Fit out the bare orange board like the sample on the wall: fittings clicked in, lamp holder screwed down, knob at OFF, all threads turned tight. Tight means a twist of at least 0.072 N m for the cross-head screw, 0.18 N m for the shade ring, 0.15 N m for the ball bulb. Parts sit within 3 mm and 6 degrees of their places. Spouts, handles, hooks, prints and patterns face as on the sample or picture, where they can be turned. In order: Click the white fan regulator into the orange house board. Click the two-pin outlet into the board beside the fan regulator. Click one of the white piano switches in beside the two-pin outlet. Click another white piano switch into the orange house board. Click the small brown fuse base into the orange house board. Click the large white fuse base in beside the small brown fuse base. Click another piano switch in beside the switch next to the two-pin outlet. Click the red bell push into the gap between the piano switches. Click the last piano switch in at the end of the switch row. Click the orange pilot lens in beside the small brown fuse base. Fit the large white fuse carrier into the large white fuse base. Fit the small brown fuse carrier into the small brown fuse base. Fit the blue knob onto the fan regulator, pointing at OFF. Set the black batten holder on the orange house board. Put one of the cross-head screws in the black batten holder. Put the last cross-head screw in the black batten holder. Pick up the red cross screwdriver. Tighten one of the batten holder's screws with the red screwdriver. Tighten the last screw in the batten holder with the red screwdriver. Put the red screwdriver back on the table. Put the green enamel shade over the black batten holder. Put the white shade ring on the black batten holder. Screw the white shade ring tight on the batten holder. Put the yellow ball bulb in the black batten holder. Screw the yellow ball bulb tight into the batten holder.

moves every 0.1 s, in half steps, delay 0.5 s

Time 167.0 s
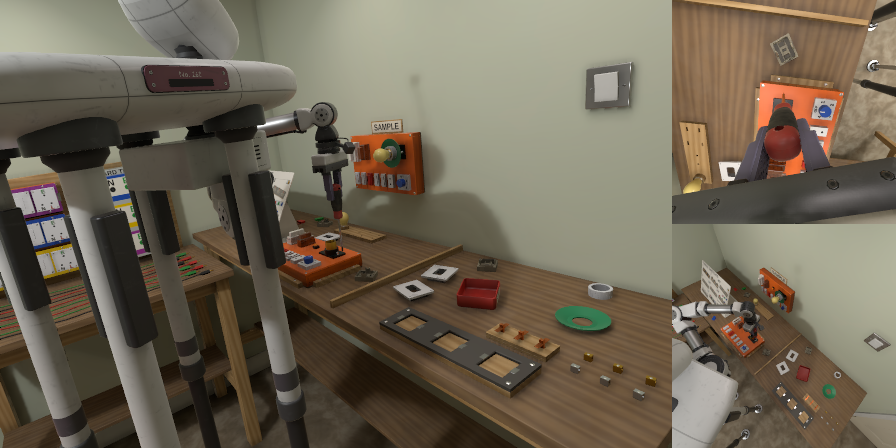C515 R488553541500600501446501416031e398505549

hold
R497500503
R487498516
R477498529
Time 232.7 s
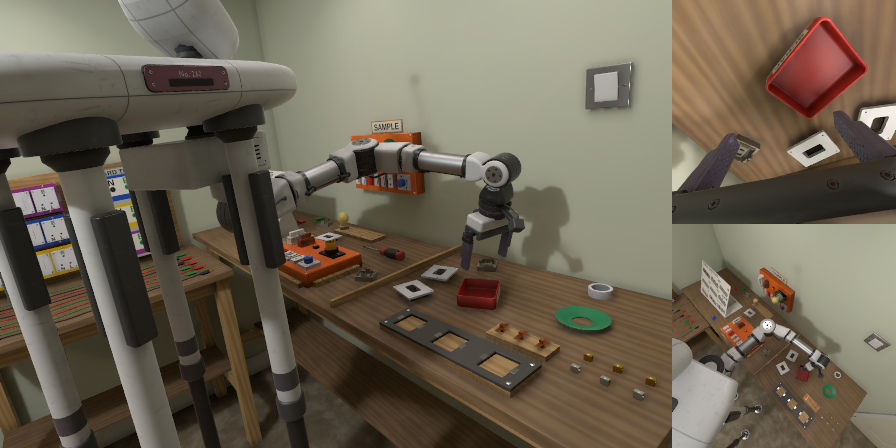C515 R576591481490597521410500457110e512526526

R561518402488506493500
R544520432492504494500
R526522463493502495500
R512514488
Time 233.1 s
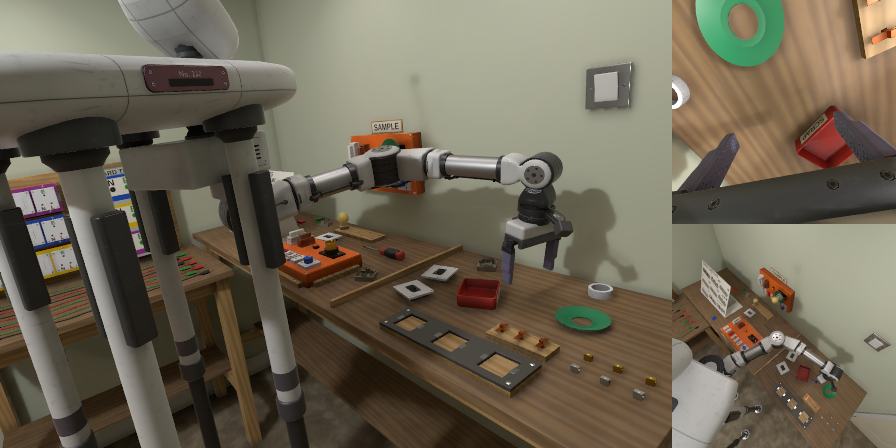C515 R591592456496599510407500462110e523531506

R503508497
hold
R501502503
hold
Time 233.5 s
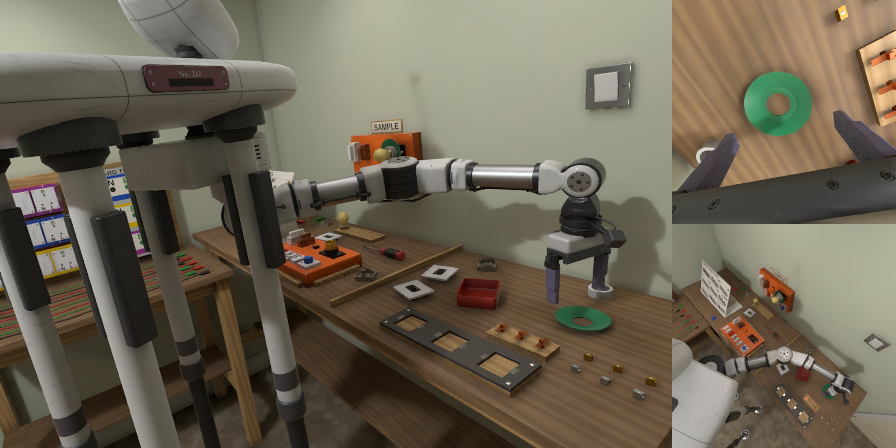C515 R603595436499600501406500466110e528536485

hold
R499514502
R498528504
R498540504
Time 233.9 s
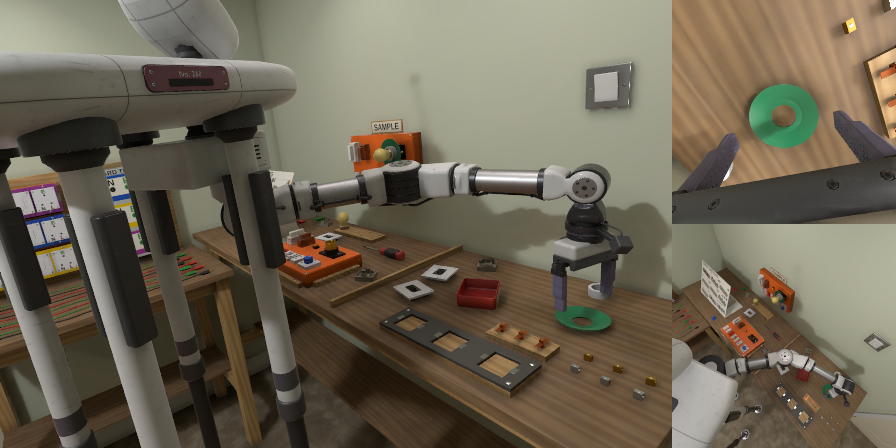C515 R605597434501600500406501466110e528537483

R501542503
R500536500
R501524498
R500512500
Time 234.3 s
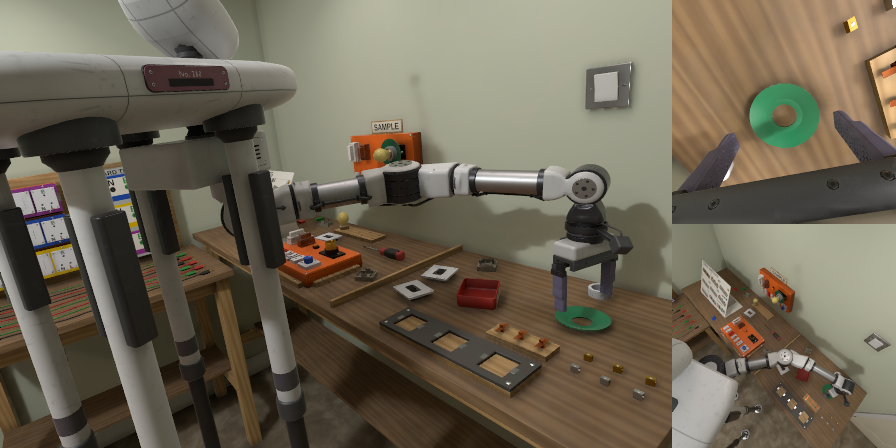C515 R605599434501600500406501466110e528539484

hold
R500500500
R500498500500500500481
hold
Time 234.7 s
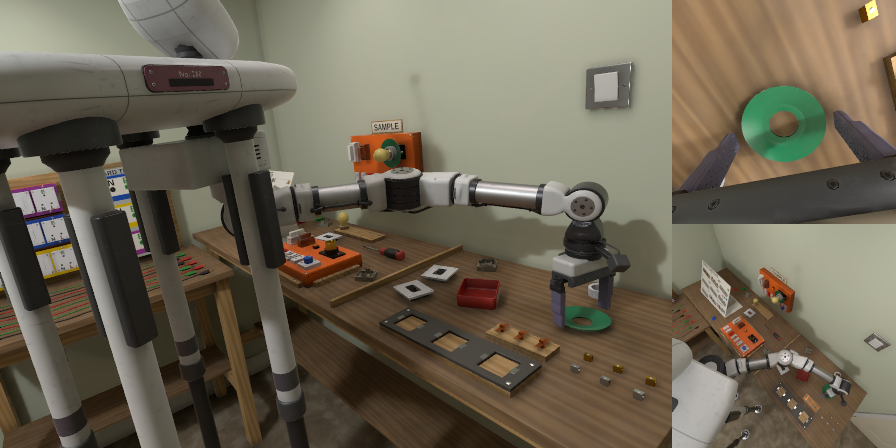C515 R605606435501600500406501466110e528542484

R500500500
hold
hold
hold
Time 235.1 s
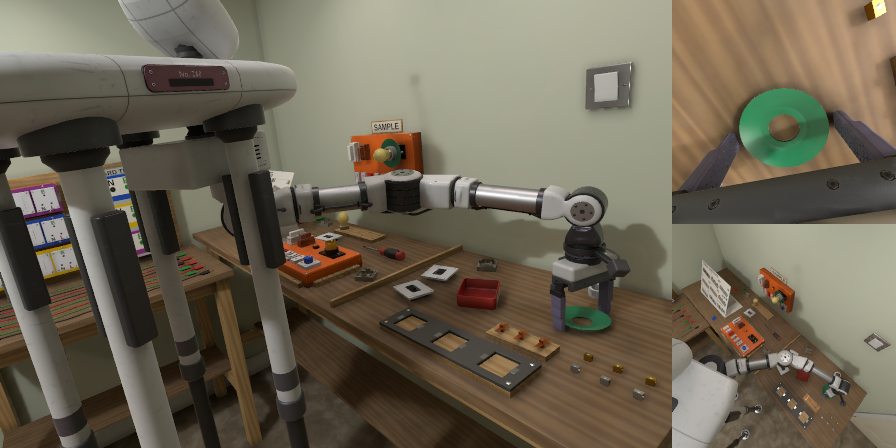C515 R605608435501600500406501466110e528543484

R500500500500500500495
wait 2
R498472499
R494440504
R477410523
R455400544
R432412567
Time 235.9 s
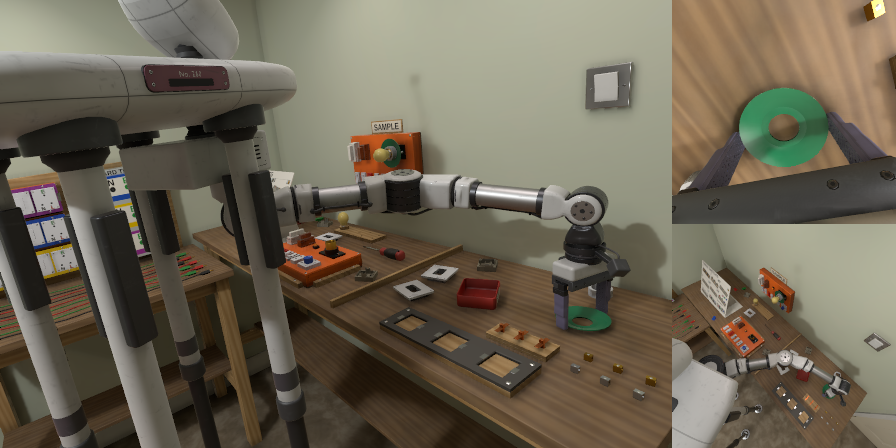C515 R605608435501600500406501466095e528543483

R415436583e458464630
R404460592
R401472595
R398480596
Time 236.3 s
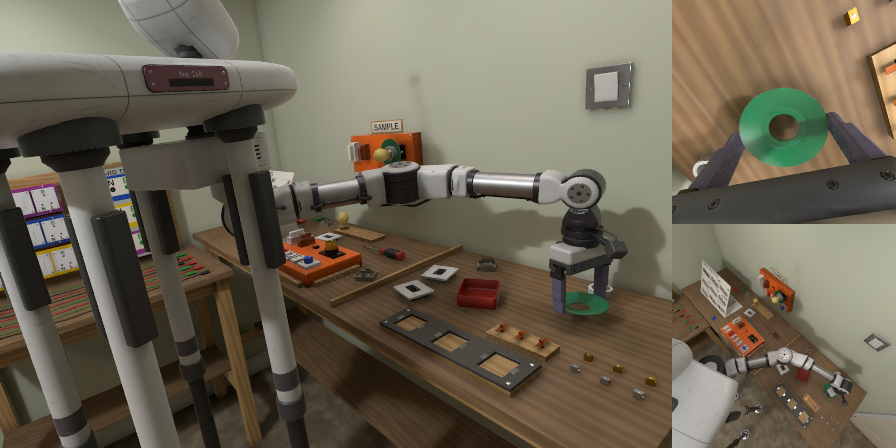C515 R602597436501600500406501466095e528537488

R398484598
R398490598e410494605
R396494597e401500599
R396496597e394500590
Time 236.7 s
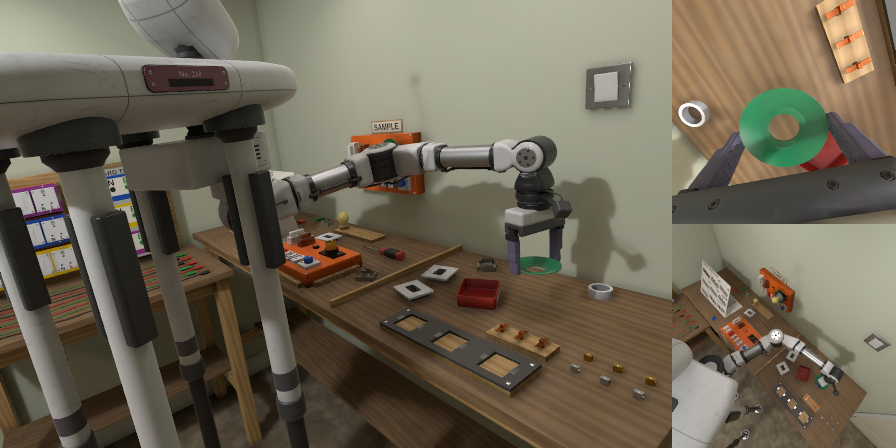C515 R586582452502600500406502466095e519528514

R398494598499498502500e387502580
R398498598
R398500598
R398500598
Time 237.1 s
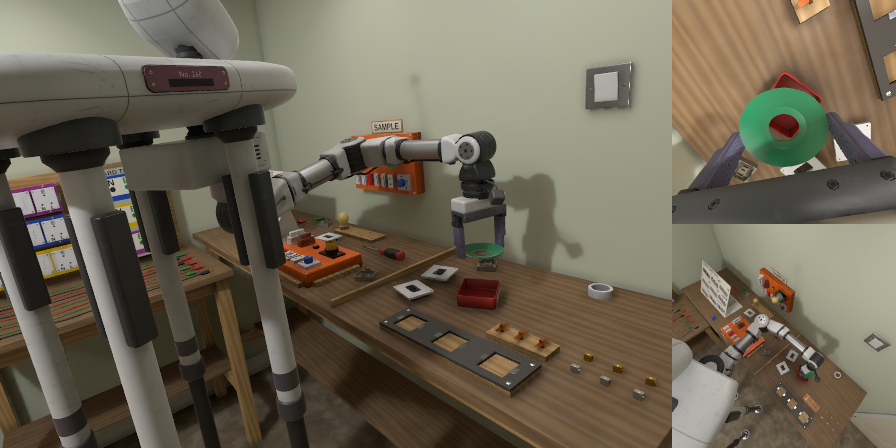C515 R562579475502600500406502466095e497524543

R398500598e359514540
R398502598e353520529
R398502598e350526516
R398502598
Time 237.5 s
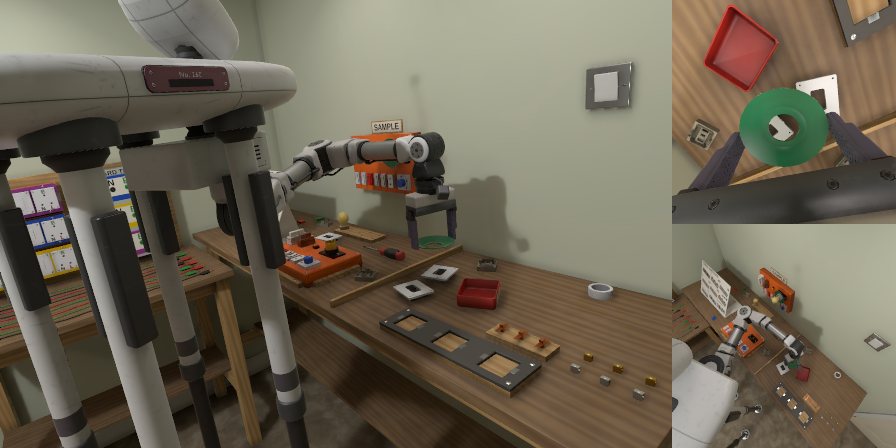C515 R543578493502600500406502465095e478525556

R398504598
R400508597502502501500
R400510597e359532464
R402512593e374534455
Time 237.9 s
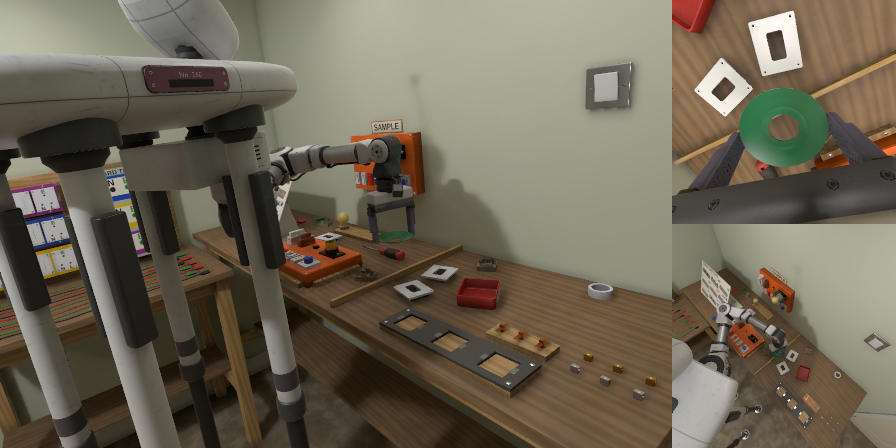C515 R519579516501600500406501465095e439529566

R410516583e393514450
R437522560e424488459
R465522535e455486474
R485518515
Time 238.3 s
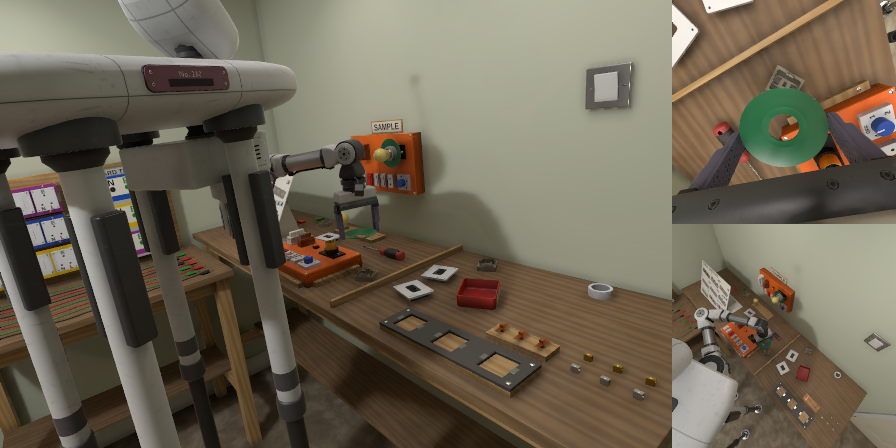C515 R497580536501600501406501466095e407535561

R496510505
hold
hold
hold
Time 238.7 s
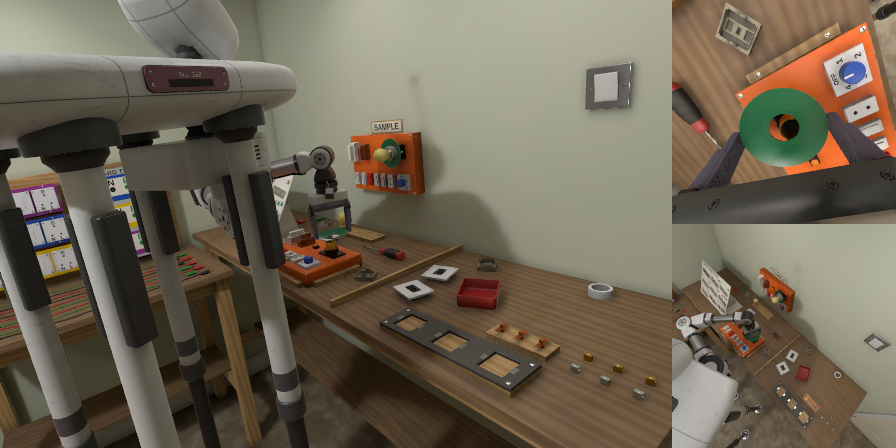C515 R481583550501600501406501466095e392536554

R500502500
R500506500
R500510500
R500512500
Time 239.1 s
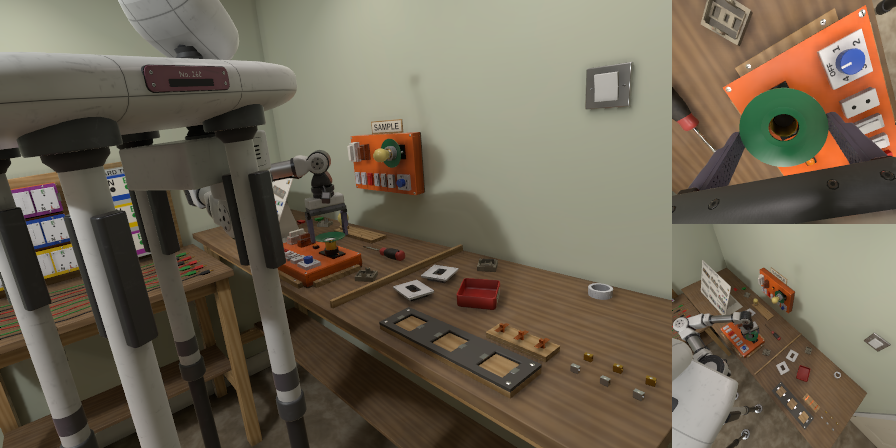C515 R479585552500600501406501466095e390536552

R500510500
hold
hold
hold
R500512500
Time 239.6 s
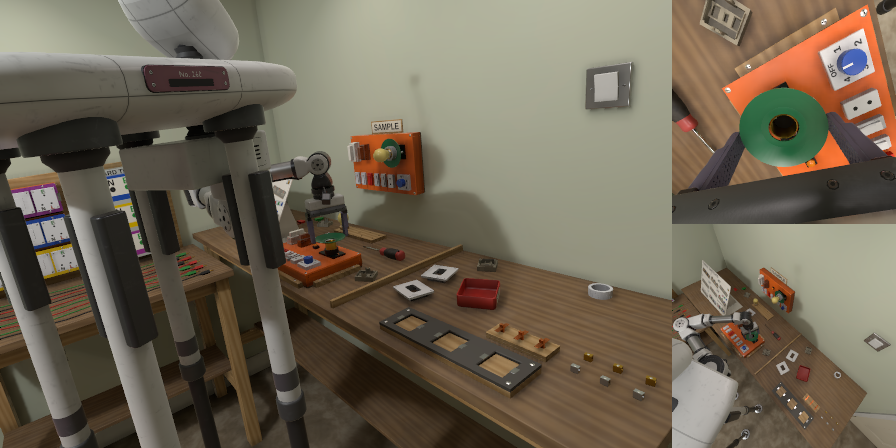C515 R479587552500600501406501466095e389536552

R499522502
R500524500
R500516500500502500500
hold
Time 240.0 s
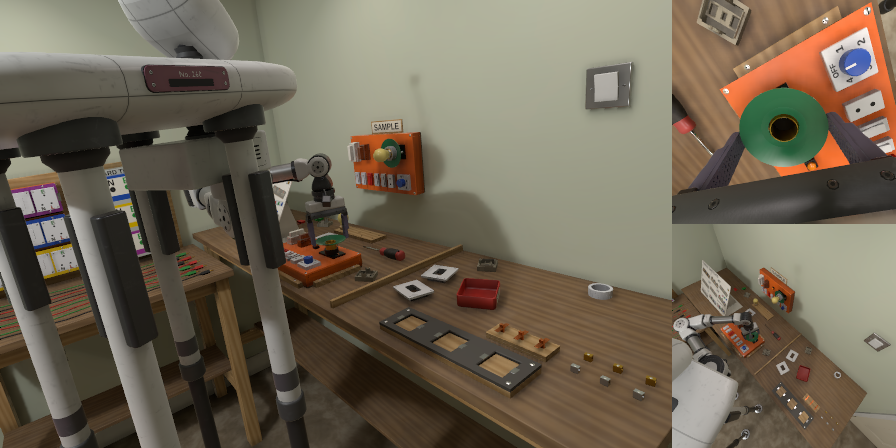C515 R479588552500600501406501466095e389537552

R500502500
hold
hold
R500502500500500500510
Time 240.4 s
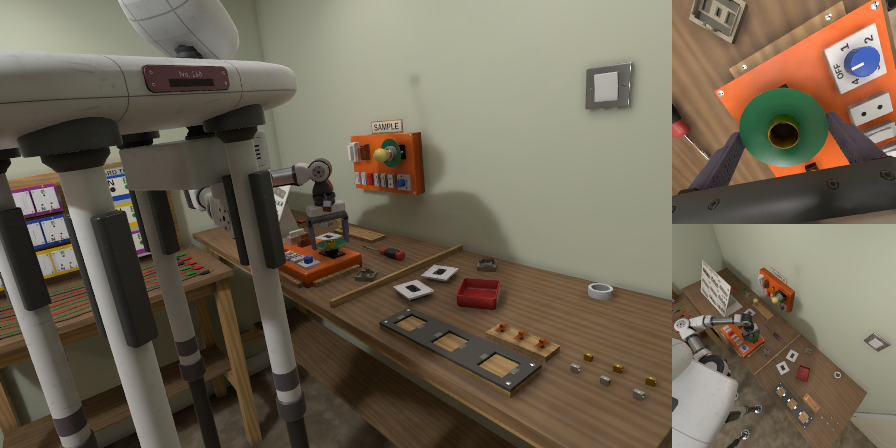C515 R479592552500600501406501466095e389539552

R500502500500500500509
hold
hold
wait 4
R503472499
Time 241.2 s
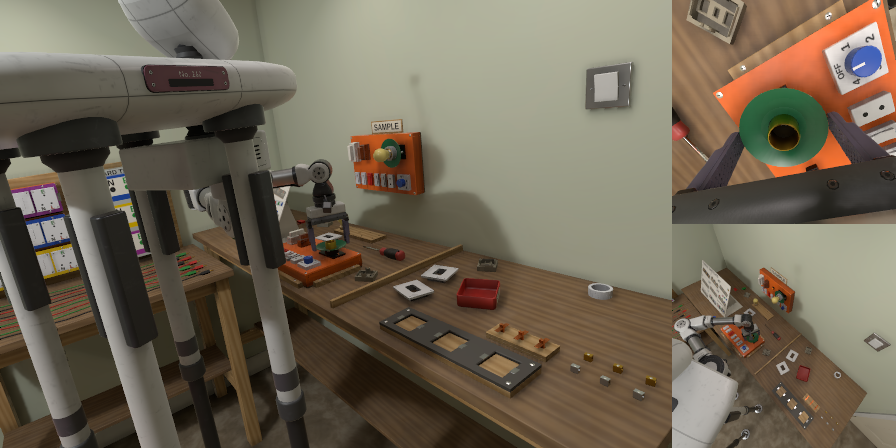C515 R479592552500600501406500467104e389539552

R511446494498510499460
R548448468496546500460
R588466442494582499460
R611482428493600501500e635504560
R615490425493604501470
R613494424492606503500
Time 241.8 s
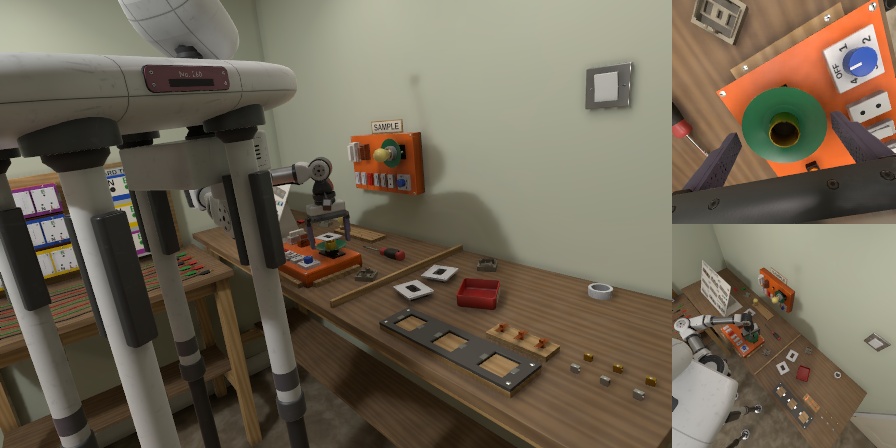C515 R480589552500600501405501467104e390538552

R611496423492606503500
R612500426494606504500e660472503
R612500426496606505500e662470487
R611500428497606507500e663472469
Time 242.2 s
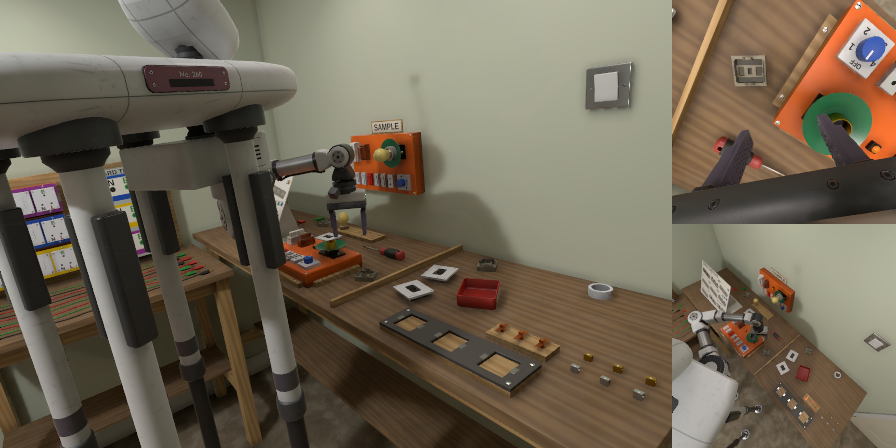C515 R498582540498600497403499526068e408535561

R613502429497606507500e657470454
R614502431499608506500e647474441
R614502431502608505500e637472428
R616504432502606505500e630472414
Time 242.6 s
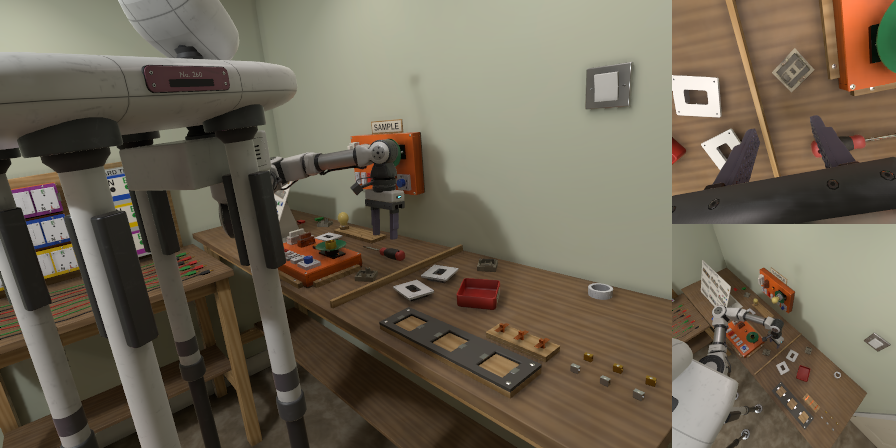C515 R523581524491599496450499586060e443533566

R618504433505606504500e617482409
R618506433506606502500
R620508432506606502500
R622508433508606501500
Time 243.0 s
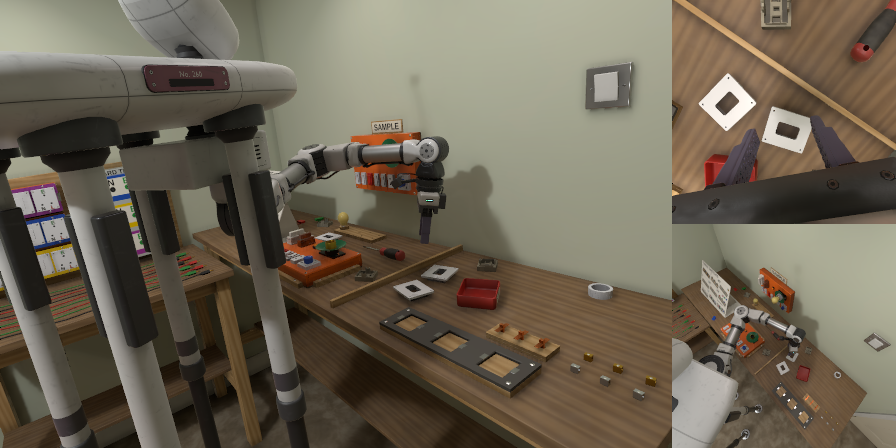C515 R546581509484599504526500597060e476527557

R623510431509608499500
R623512431508608497500
R624514429506606496500
R624516429507606494500
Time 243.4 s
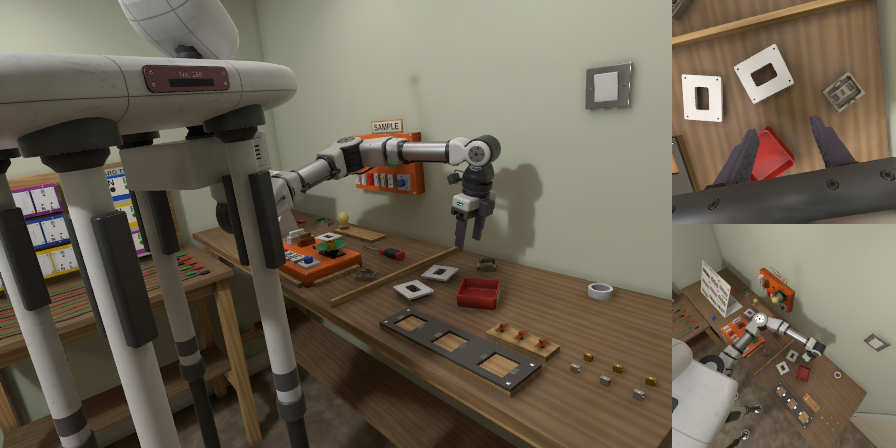C515 R571582494489598518586500551060e502524538

R624520429508606492500
R617528430506600492500
R605536436504590491500
R574536458503564493500
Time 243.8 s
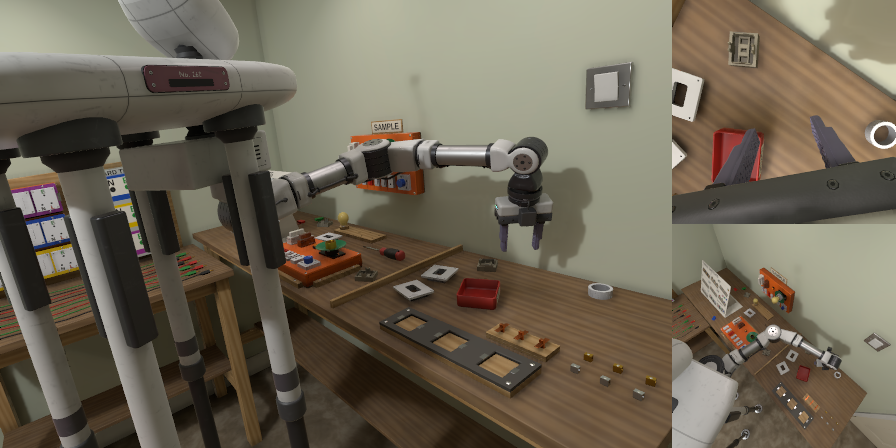C515 R597584479506596526597500476060e518526517

R541532480501536494500
R517520496500514496500
R506510502
R501504503
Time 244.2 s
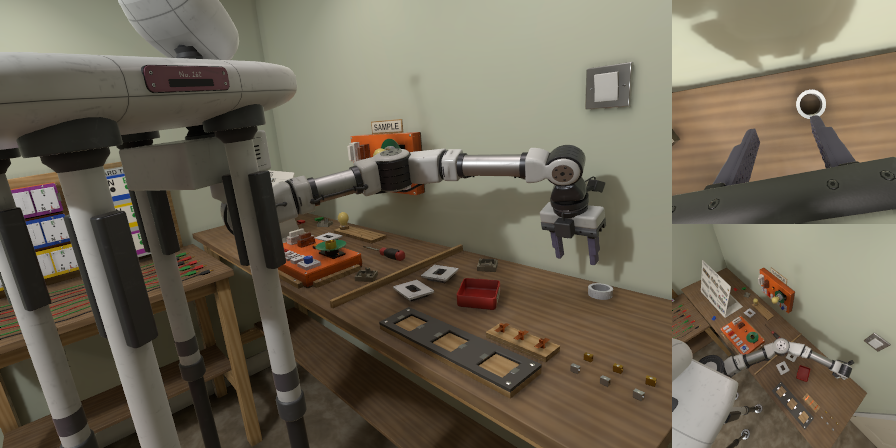C515 R621589463526595518555500417060e526532497

hold
hold
hold
R501512503
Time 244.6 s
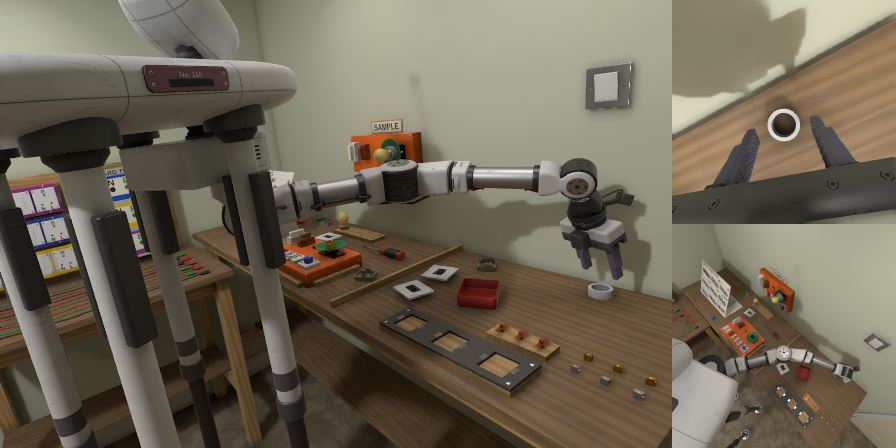C515 R629595459533594511533500406060e528538489

R502526505
R502540505
R501544503
R500538500
R500524500
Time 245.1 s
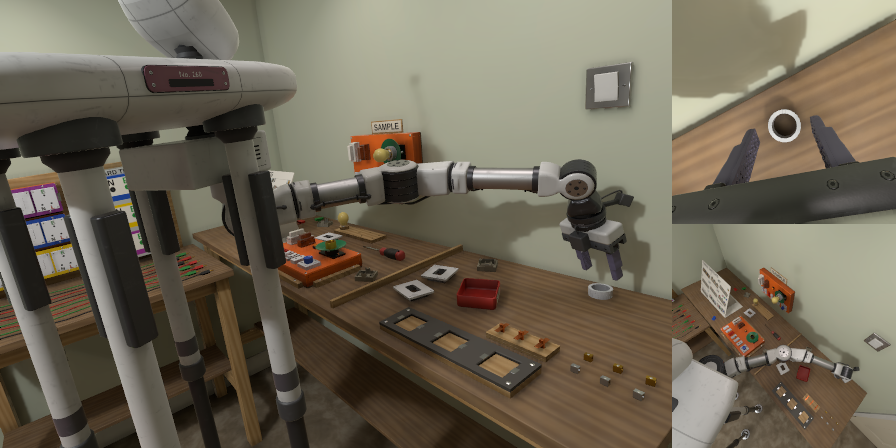C515 R629595459533594511534500406060e528538489

R500510500
hold
hold
R500500500500500500480
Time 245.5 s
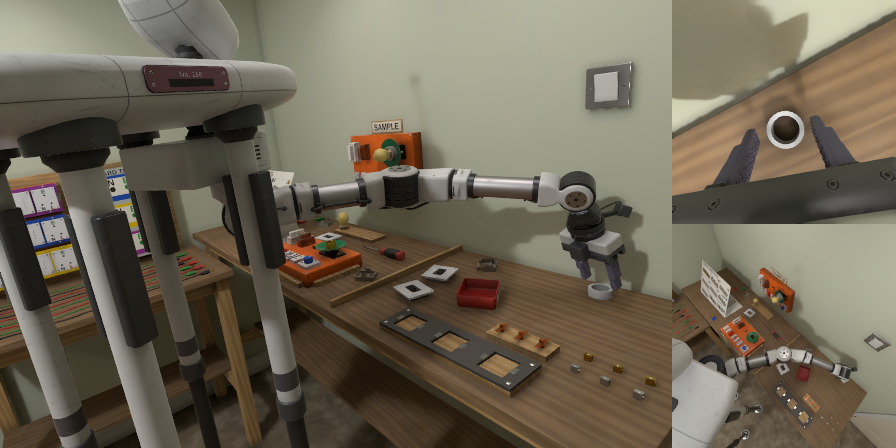C515 R630602460533594511534500406060e528542489

hold
hold
hold
hold
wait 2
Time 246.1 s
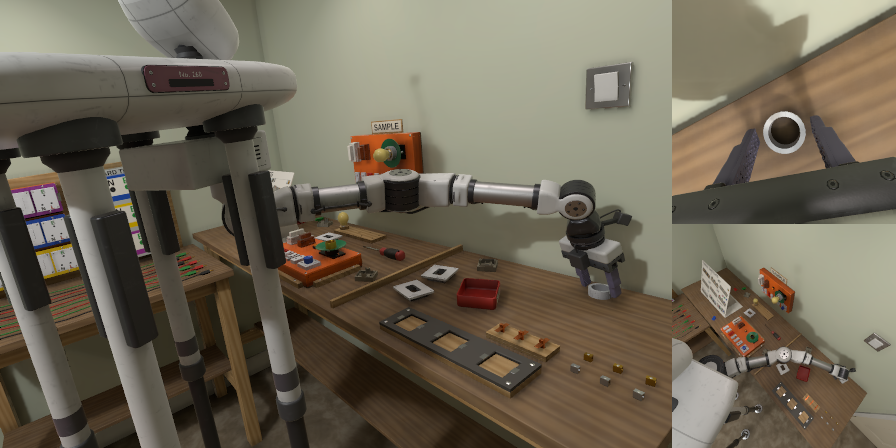C515 R630606460533594511534500406060e528543489

R500500500500500500495
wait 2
R497472501
R494440504
R475408518
R450400531499496502500
R421414553499488502500
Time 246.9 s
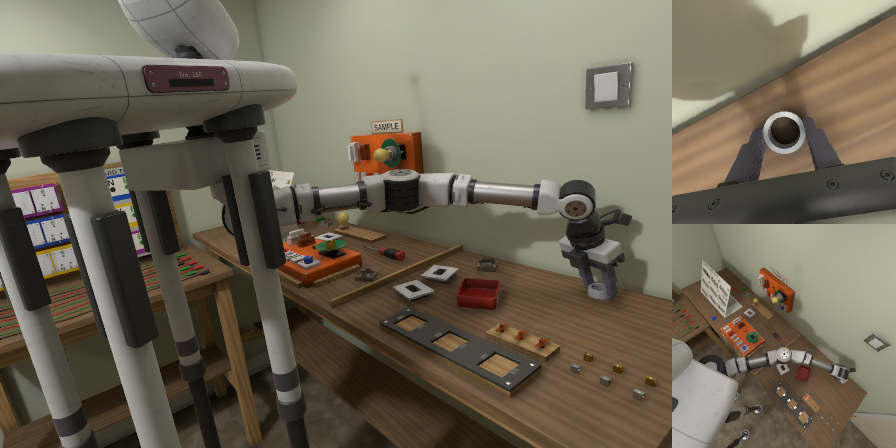C515 R630606460533594512534500406044e528543489

R398438565499480502500
R385458575499470502500
R382472578499458502500
R380482577499446502500e437466586
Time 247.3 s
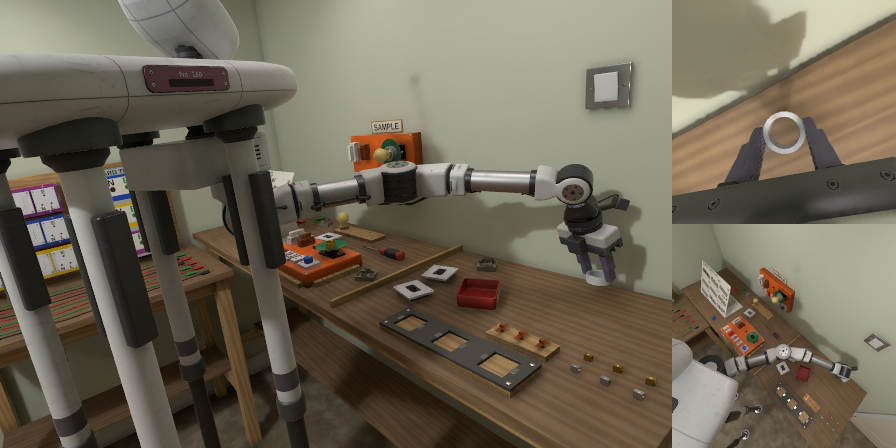C515 R627595461533594512534500406044e527537494

R378488578501436503500e438472574
R377490580501424503500
R375492579499412502500
R373494579499402502500
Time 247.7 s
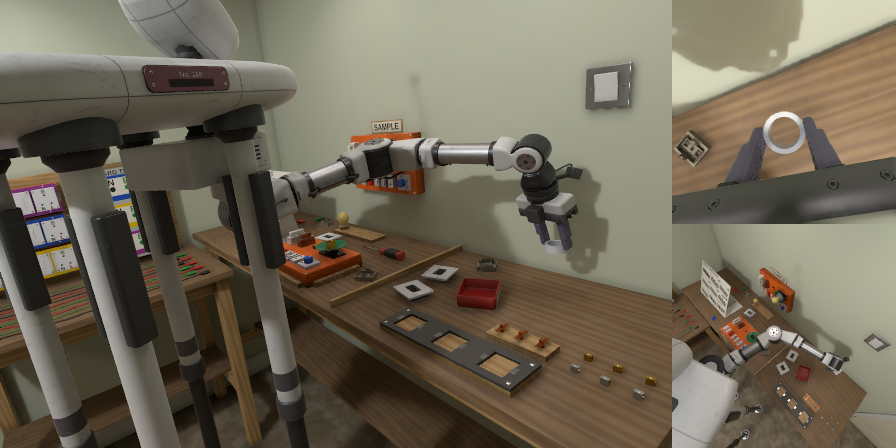C515 R605579476531594517550499413044e513522523

R374496577499394502500
R381498571499390502500
R388500563499388502500
R395500557499386502500
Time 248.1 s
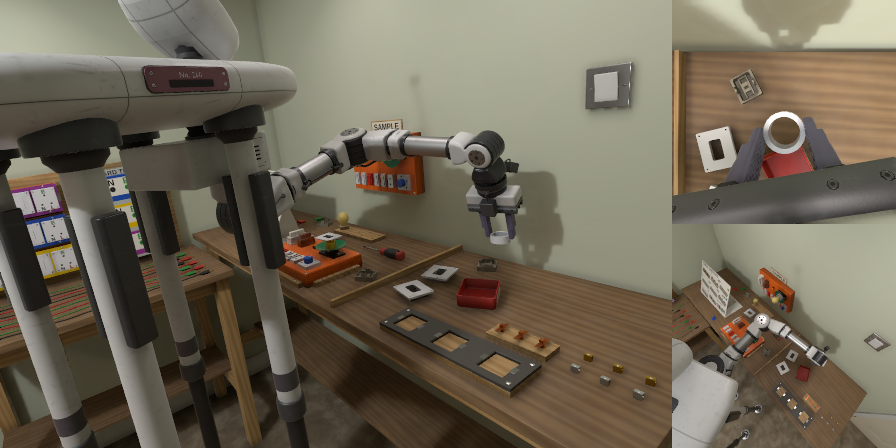C515 R579577492520594529585499447044e500516537

R401500554501386503500
R406500547501386503500
R412500543499386502500
R417500541499388502500
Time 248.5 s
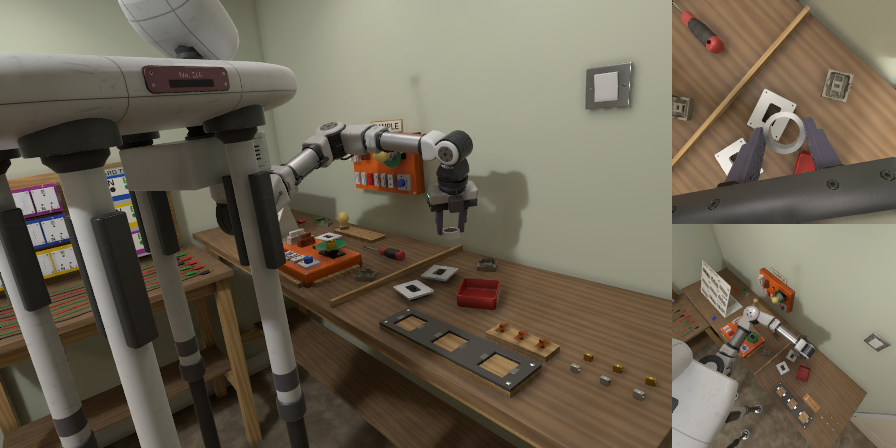C515 R557576505498594534600498510044e490513544

R423500539499388502500
R429502535500388500500e393496526
R434502533500388500500e385520529
R438502532500388500500e380518521
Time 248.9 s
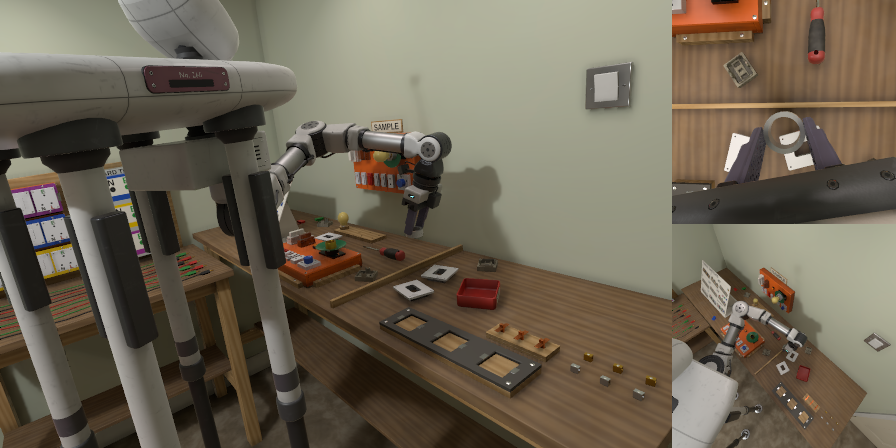C515 R536576516474594522561499579044e476511552

R440502533499388502500e373518511
R445502533499388502500e369520501
R446502534500390500500e369508486
R450502535502390501500e371496471
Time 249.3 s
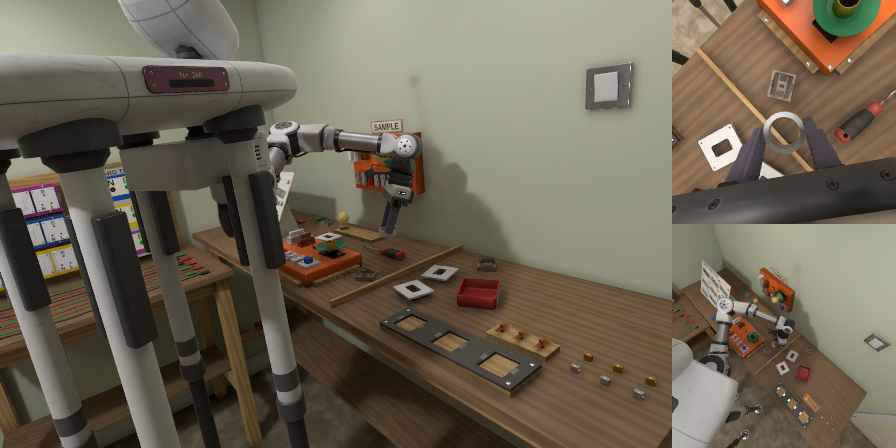C515 R519576525467594495483500599044e455509559

R453502534499388502500e372510465
R455504535499388502500e376504454
R454506537500390500500e384490440
R453506539502390501500e392500437
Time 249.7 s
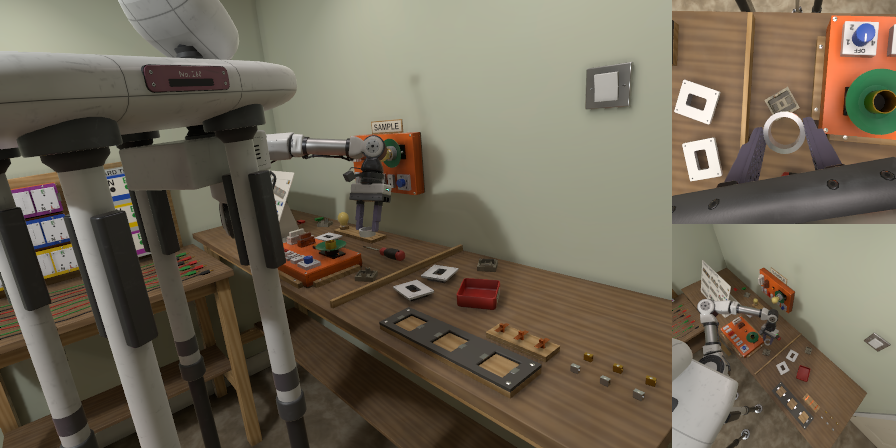C515 R506577532482594472416500555044e428513562

R455506539500388500500e404490429
R456510542500388500500e422472423
R455514539499394502500e436478431
R466518529500416500500e458486450
